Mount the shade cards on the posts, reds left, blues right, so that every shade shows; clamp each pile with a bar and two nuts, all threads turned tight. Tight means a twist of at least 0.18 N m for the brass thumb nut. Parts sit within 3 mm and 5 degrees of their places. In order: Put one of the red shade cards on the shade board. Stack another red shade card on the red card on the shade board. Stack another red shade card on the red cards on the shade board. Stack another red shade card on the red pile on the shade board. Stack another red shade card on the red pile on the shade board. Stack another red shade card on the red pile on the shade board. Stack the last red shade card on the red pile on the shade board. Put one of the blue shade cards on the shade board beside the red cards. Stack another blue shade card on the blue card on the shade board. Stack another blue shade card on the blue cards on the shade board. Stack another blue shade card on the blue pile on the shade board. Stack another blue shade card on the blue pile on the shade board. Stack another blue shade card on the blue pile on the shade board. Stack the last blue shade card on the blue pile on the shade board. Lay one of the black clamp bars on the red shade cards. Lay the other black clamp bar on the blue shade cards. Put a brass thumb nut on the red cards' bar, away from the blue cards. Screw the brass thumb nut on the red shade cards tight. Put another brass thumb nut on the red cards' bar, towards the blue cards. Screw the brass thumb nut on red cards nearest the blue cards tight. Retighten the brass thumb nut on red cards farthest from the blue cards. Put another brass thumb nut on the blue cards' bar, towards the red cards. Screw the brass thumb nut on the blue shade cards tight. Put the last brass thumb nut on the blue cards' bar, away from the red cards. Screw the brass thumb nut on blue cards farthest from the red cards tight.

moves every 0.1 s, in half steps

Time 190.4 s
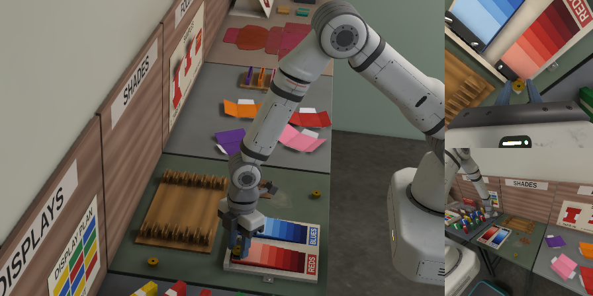C531 R523756561499600500574500432032e565614565

R500500500500386500500
R500498500500386500500
R500498500500386500500
R500500500500384500500
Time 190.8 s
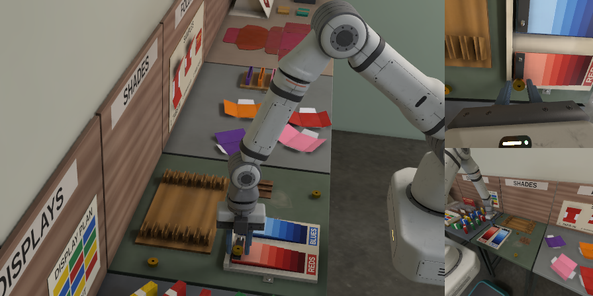C531 R522756561500600500600500509032e565614565

R500500500500384500500
R500500500500386500500
R500498500500386500500
R502498499500386500500
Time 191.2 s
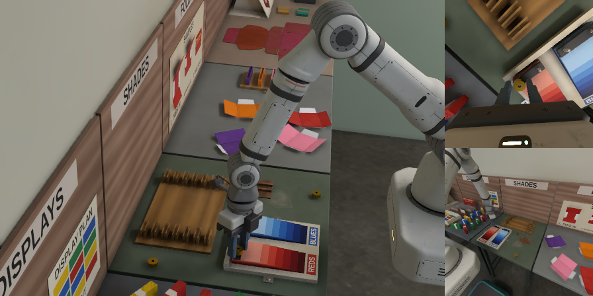C531 R522756561500600500560500580032e565615565

R502500499501394502500
R501500502500432500500
R501500502500474500500
hold
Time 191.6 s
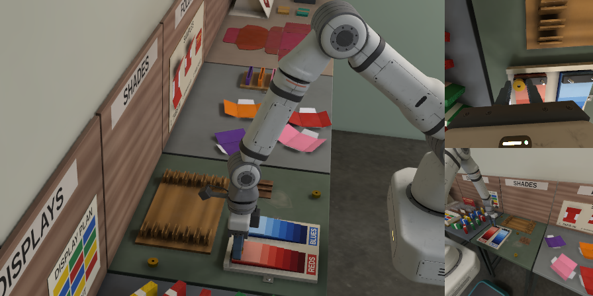C531 R522756561500600500513500599032e565614565

R500500500500500500468
hold
hold
hold
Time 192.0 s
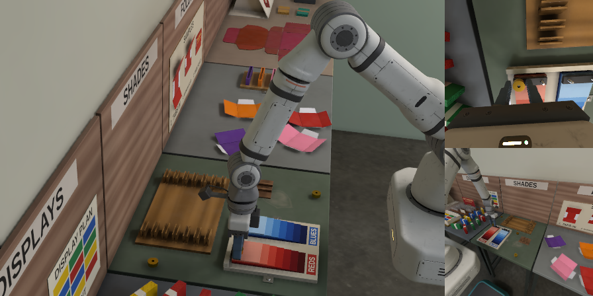C531 R522756561500600500512500599032e565615565

hold
hold
hold
hold
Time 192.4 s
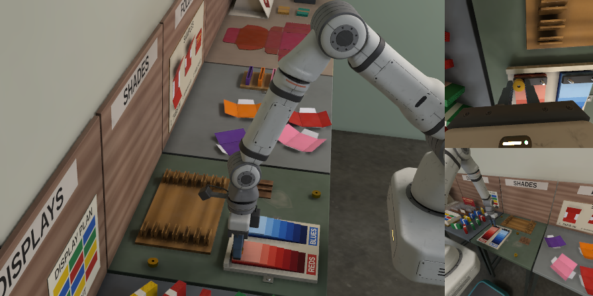C531 R522756561500600500513500599024e565615565

hold
hold
R500500500500546500500
R500500500500594500500
R500500500500614500500
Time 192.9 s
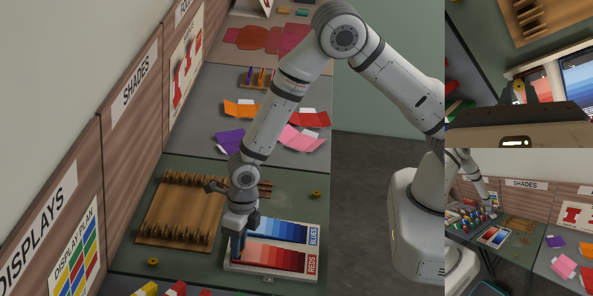C531 R522756561500600500553500585024e565615565

R502500499500614500500
R501500497500614500500
R499500498500614500500
R499500498500614500500
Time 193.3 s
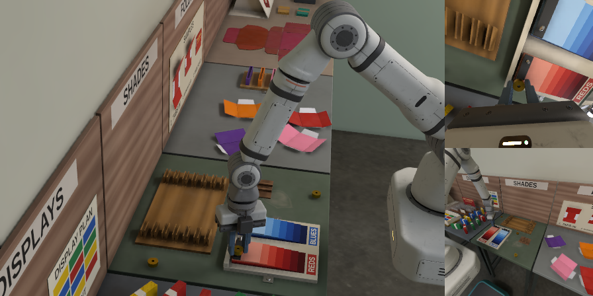C531 R523756561500600500598500518024e565615565

R499500498500614500500
R499500498500614500500
R499500498500614500500
R499500498500616500500
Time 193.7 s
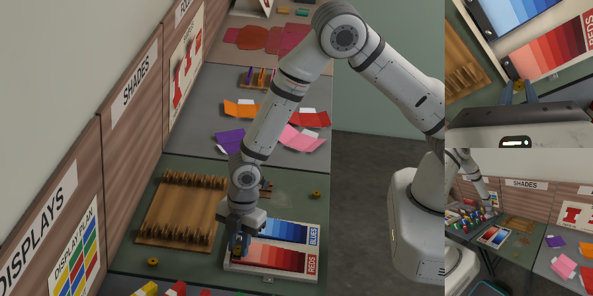C531 R523756561500600500585500448024e565615565

R499500498500616500500
R499500498500614500500
R499500498500614500500
R497500499500614500500
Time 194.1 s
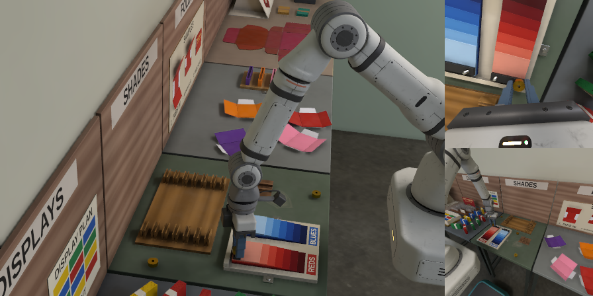C531 R523756561500600500518500402024e565615565

R497500499500614500500
R497500499500614500500
R497500499500614500500
R497500499500614500500
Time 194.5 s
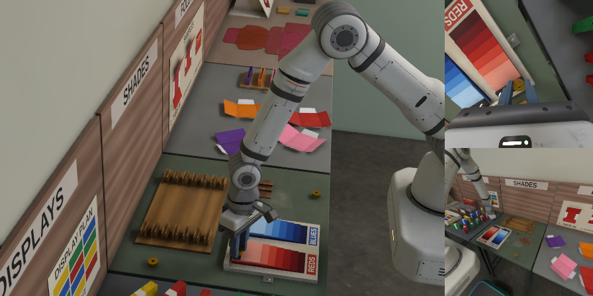C531 R523756561500600500431500427024e565615565

R498500501500616500500
R498500501500616500500
R498500501500614500500
R498500501500614500500
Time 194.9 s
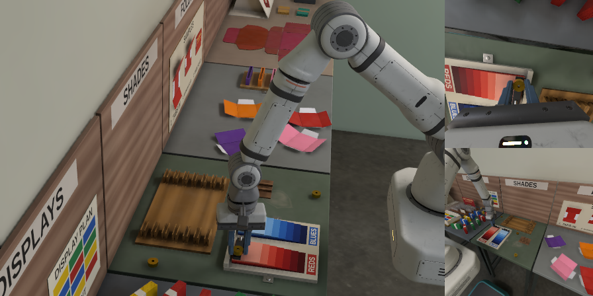C531 R523756560500600500400500503024e565615565

R498500501500614500500
R500500500500614500500
R500500500500614500500
R500500500500616500500
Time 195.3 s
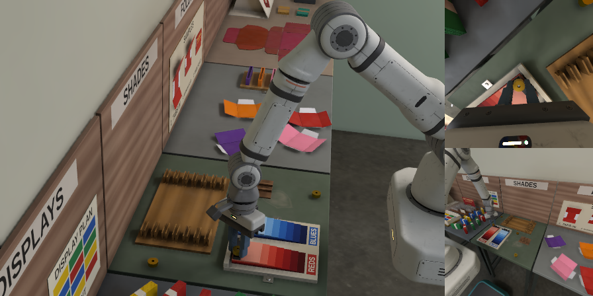C531 R522756561500600500435500576024e565615565

R500500500500608500510
R500498500500568500508
R500498500500526500500
hold
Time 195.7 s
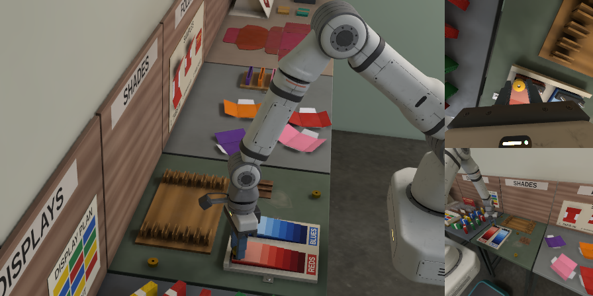C531 R522756561500600500471500596032e565615565

hold
hold
R500500500500452500500
R500500500500406500500
R500500500500388500500
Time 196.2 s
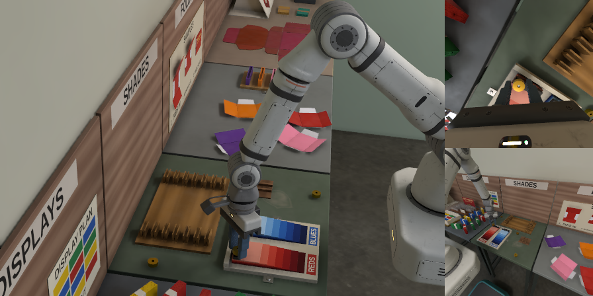C531 R522756561500600500450500587032e565615565

R502500499500386500500
R502500499500386500500
R500500500500386500500
R500500500500386500500
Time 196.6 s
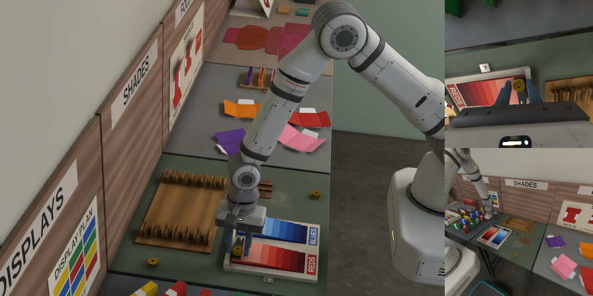C531 R522756560500600500401500512032e565615565

R501500502500386500500
R501498502500386500500
R500498500500386500500
R500500500500384500500
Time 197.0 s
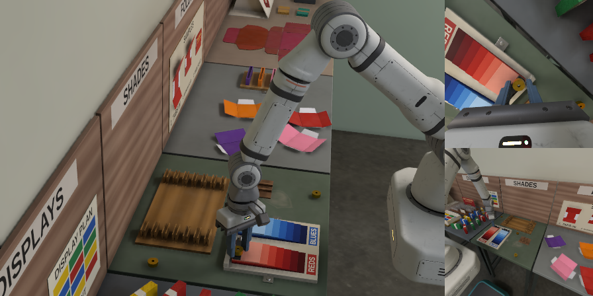C531 R523756561500600500425500434032e565614565

R500500500500384500500
R500500500500386500500
R500500500500386500500
R500500500500386500500
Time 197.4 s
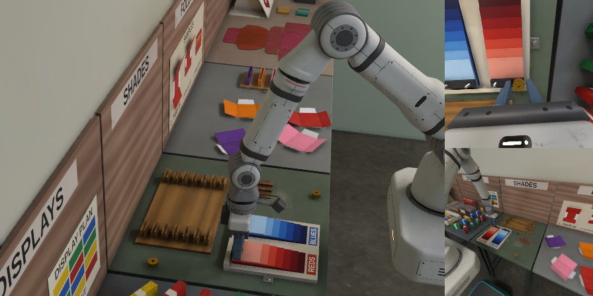C531 R522756561500600500499500400032e564615565

R500498500500386500500
R500498500500386500500
R500500500500386500500
R500500500500386500500
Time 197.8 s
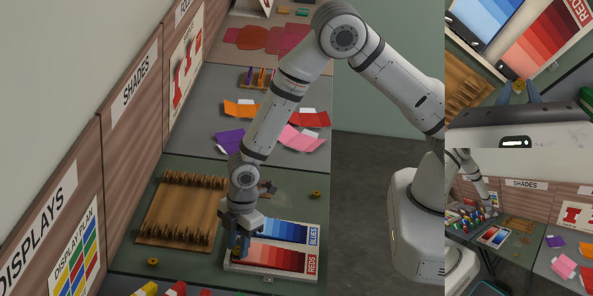C531 R522756561500600499573500432032e564615565

R502500499501386502500
R502500499501384502500
R500500500500384500500
R498500501500386500500
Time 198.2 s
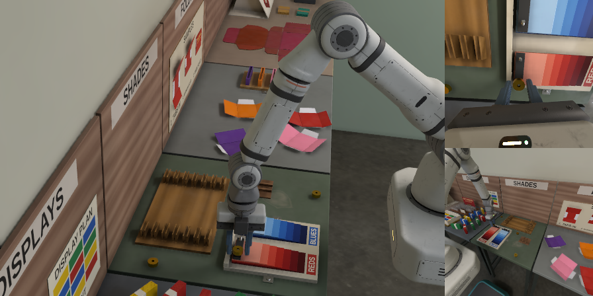C531 R522756560500600500600500510032e564615565

R501500502500386500500
R503498501500386500500
R500498500500386500500
R500500500500386500500
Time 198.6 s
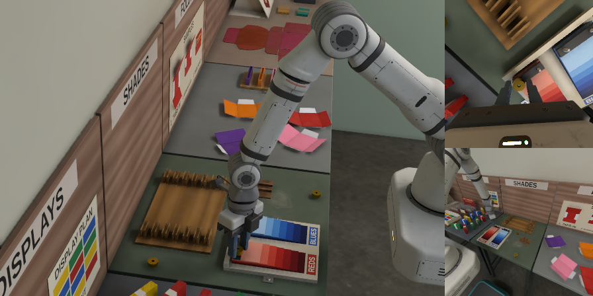C531 R522756561500600500560500580032e565615565

R500500500500394500500
R500500500500432500500
R500498500500474500500
hold
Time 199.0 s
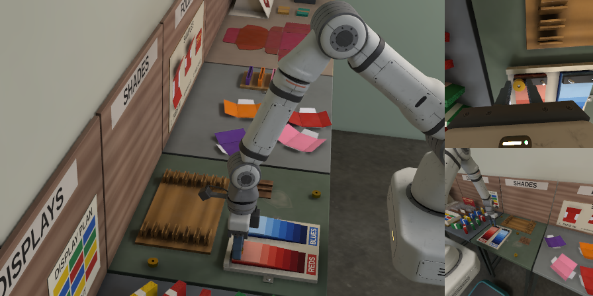C531 R522756561500600500513500599032e564615565

R500500500500500500468
hold
hold
hold
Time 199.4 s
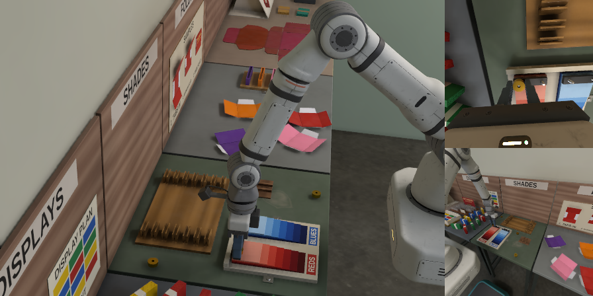C531 R522756561500600500512500599025e564615565

hold
hold
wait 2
R502500499500546500500
R502500499500594500500
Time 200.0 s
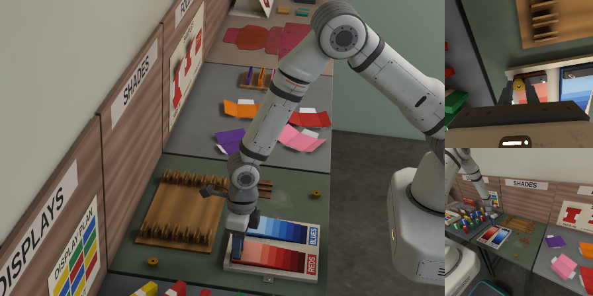C531 R522756561500600500524500597025e564615565

R502500499500614500500
R502500499500614500500
R501500497500616500500
R501500497500616500500
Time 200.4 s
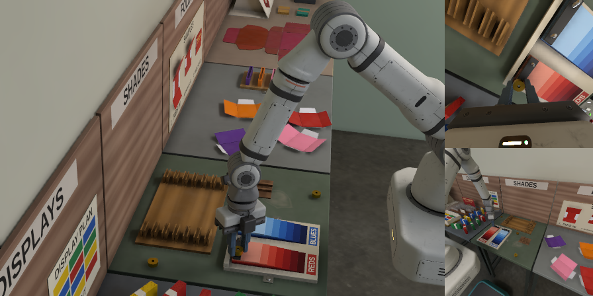C531 R523756561500600500593500538025e564615565

R501500497500616500500
R501500497500616500500
R499500498500616500500
R499500498500614500500
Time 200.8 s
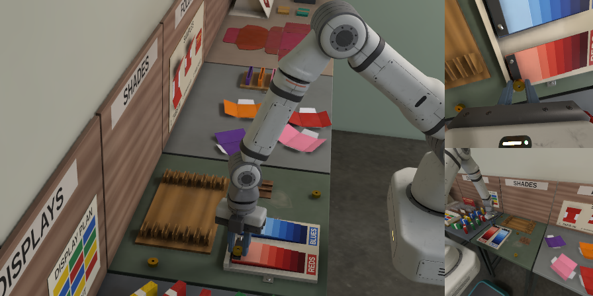C531 R523756561500600500590500457025e564615565

R499500498500614500500
R499500498500616500500
R499500498500616500500
R497500499500616500500
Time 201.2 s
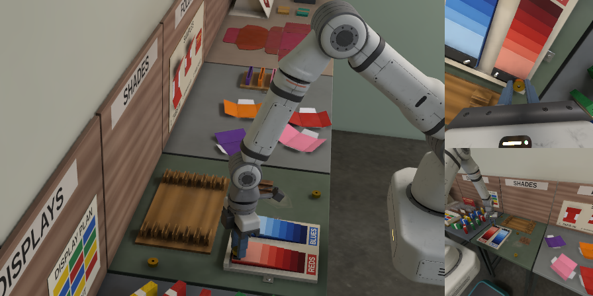C531 R523756561500600500538500407025e565615565

R497500499500614500500
R497500499500614500500
R497500499500614500500
R497500499500614500500
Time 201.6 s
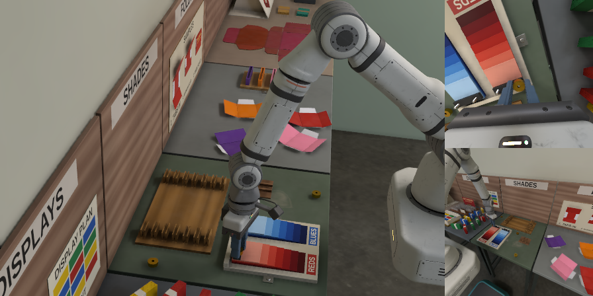C531 R523756561500600500457500410025e565615565

R498500501500614500500
R498500501500616500500
R498500501500616500500
R498500501500614500500
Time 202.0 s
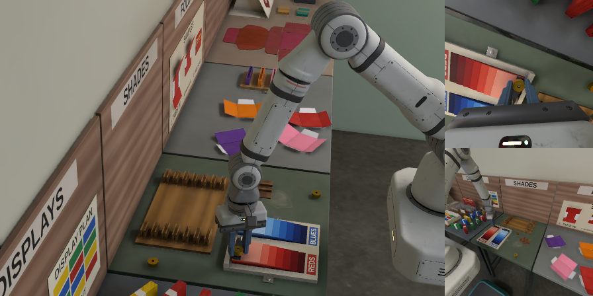C531 R523757560500600500402500482025e564615565

R498500501500614500500
R498500501500614500500
R499500503500614500500
R501500502500614500500
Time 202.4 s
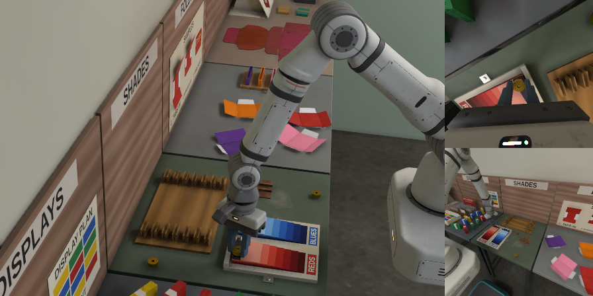C531 R522757560500600500421500561025e564615565

R501500502500616500500
R501500502500608500510
R501500502500568500507
R500500500500526500500
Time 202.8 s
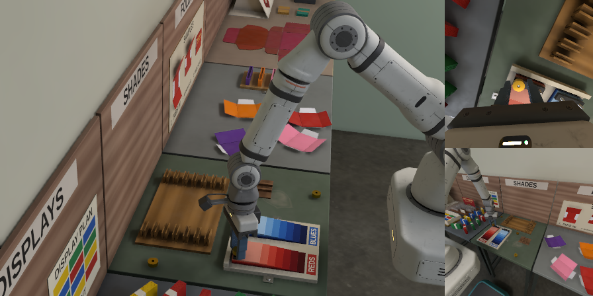C531 R522757561500600500471500596034e564615565

hold
hold
hold
R503498501500452500500
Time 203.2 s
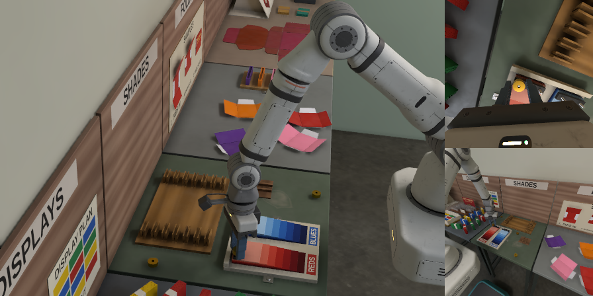C531 R522757561500600500468500595032e564615565

R503498501500406500500
R500500500500388500500
R500500500500386500500
R500500500500386500500
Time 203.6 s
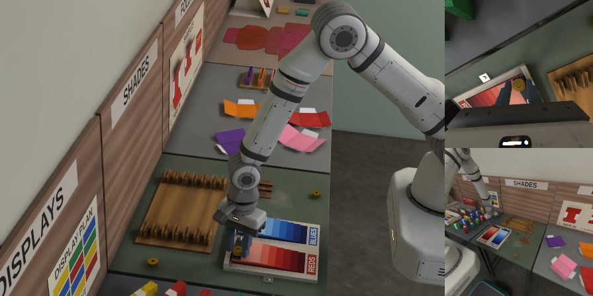C531 R523757561500600500409500541032e564615565

R500498500500386500500
R500498500500386500500
R500500500500386500500
R500500500500386500500
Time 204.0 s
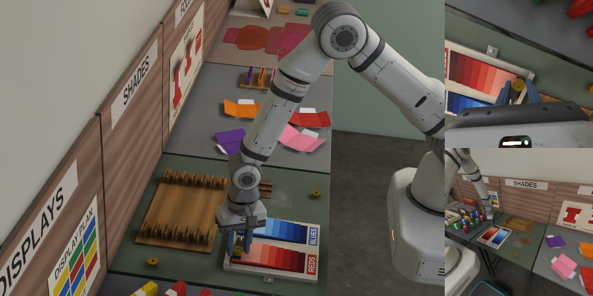C531 R523757561499600500408500461032e565615565

R500500500500384500500
R500500500500384500500
R500500500500386500500
R500500500500386500500
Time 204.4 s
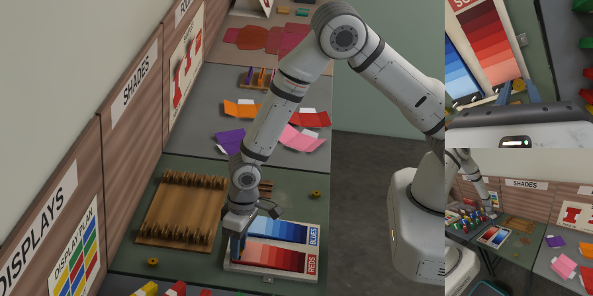C531 R522757561499600500468500405032e564615565

R500500500502386499500
R500498500502386499500
R500498500500386500500
R500500500500386500500
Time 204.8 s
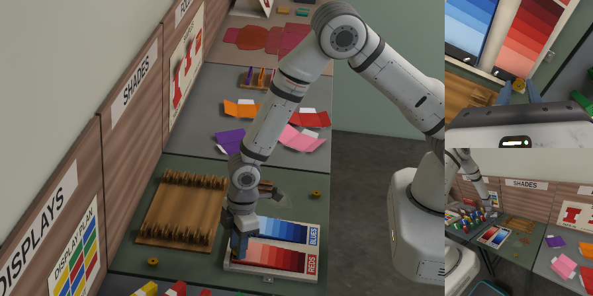C531 R522756561499600500540500408032e565615565

R501500502500386500500
R500500500500386500500
R500500500500386500500
R500500500500386500500
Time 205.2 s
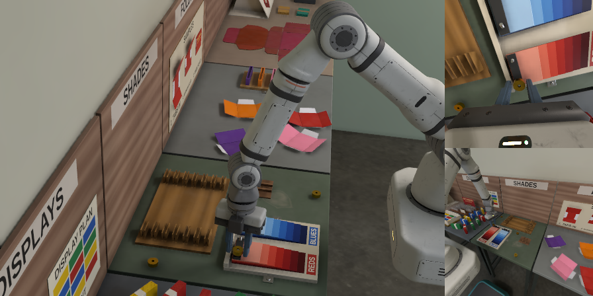C531 R522757561500600500598500478032e564615565

R500500500500386500500
R500498500500384500500
R502498499500384500500
R502500499500386500500
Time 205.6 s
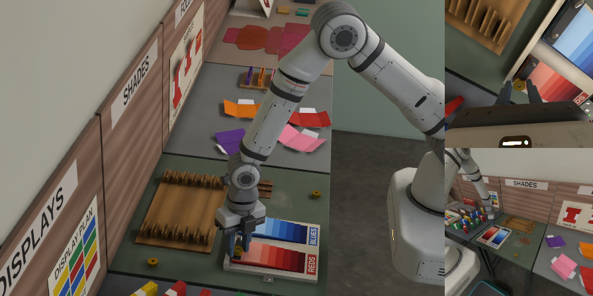C531 R522756561500600500581500558032e564615565

R500500500500386500500
R500500500500386500500
R501500502500394500500
R501500502500432500500
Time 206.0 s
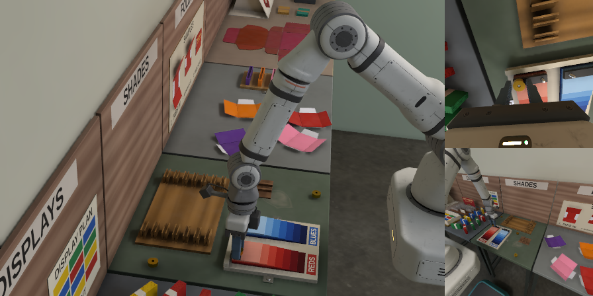C531 R522757561500600500517500598032e564615565

R500500500500474500500
hold
R500498500500500500468
hold
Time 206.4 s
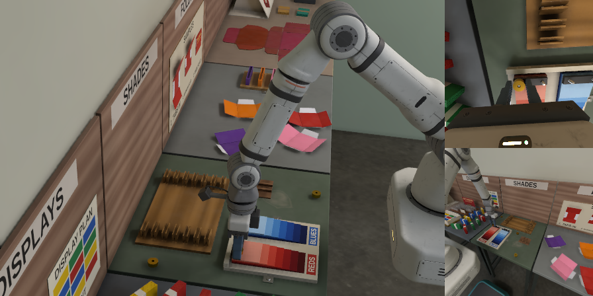C531 R522756561500600500512500599025e564615565

R500500500
hold
hold
hold
R502500499500546500500
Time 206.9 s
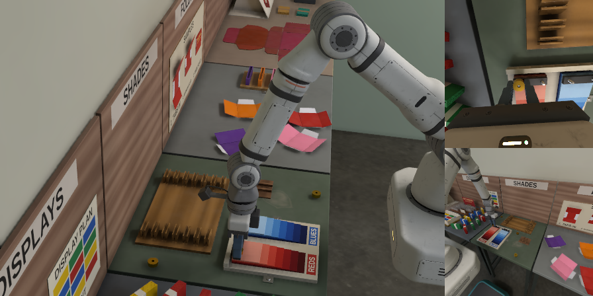C531 R522756561500600500516500599023e564615565

R502500499500592500500
R502500499500612500500
R502500499500612500500
R502500499500612500500
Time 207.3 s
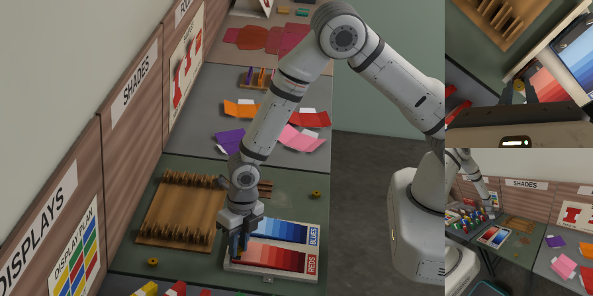C531 R522756561500600500581500558023e564615565

R501500497500614500500
R499500498500614500500
R499500498500614500500
R499500498500614500500
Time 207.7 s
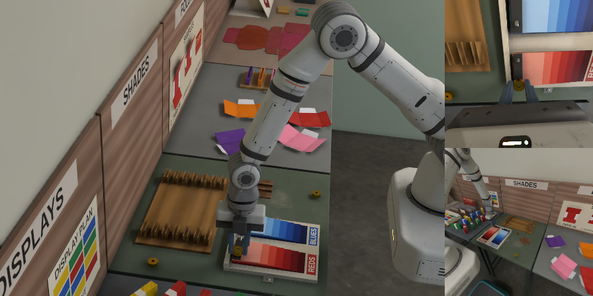C531 R523756561500600500600500490023e564615565

R499500498500614500500
R499500498500612500500
R499500498500612500500
R499500498500614500500
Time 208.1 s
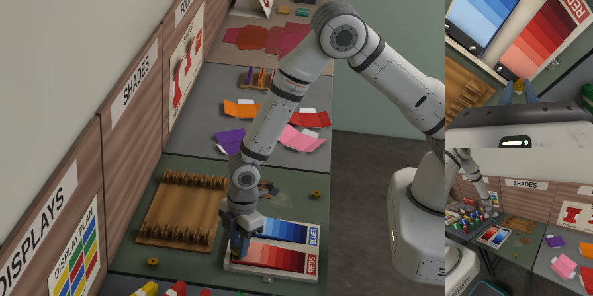C531 R523757561500600500552500415023e564615565

R497500499500614500500
R497500499500612500500
R497500499500612500500
R497500499500612500500
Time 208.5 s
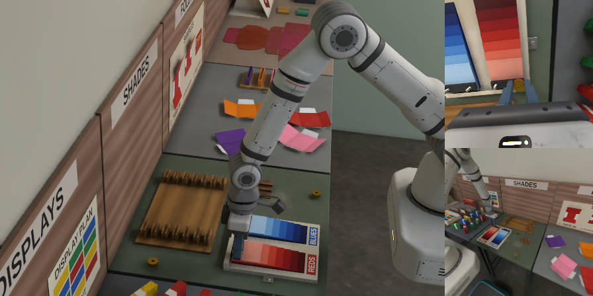C531 R523757561500600500473500404023e564615565

R497500499500612500500
R498500501500612500500
R498500501500614500500
R498500501502614499500
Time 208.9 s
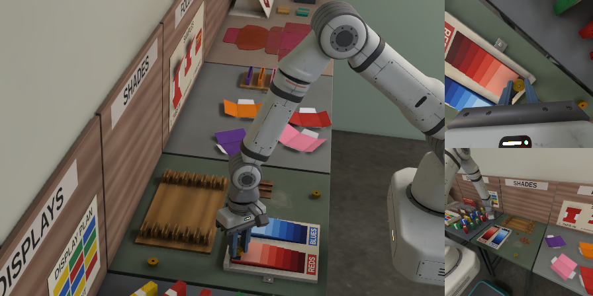C531 R523757560499600500411499454023e564615565

R498500501500612500500
R498500501500612500500
R498500501500614500500
R498500501500614500500
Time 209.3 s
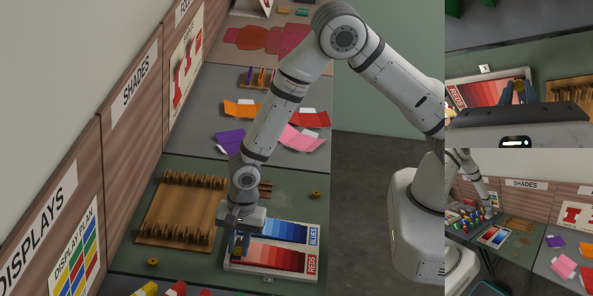C531 R523757560499600500406499533023e564615565

R499500503500614500500
R501500502500614500500
R501500502500608500500
R501500502500580500500
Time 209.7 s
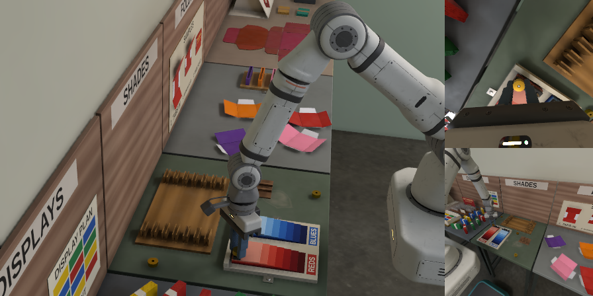C531 R522757561500600500456500590023e564615565

R500500500500550500500
R500500500500526500500
hold
hold
